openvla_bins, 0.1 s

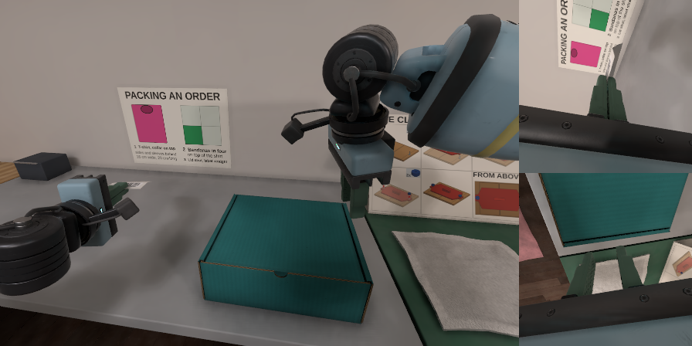R 150 47 375, 17 82 55, -2 -55 83, 30. L -287 33 480, -4 -31 95, 1 95 31, 0. Base. Head 0 24. Camera 391, 0 -91 -41

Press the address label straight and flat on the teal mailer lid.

128 128 128 128 130 130 70 131 128 127 128 128 128 1 128 128 128 128 128
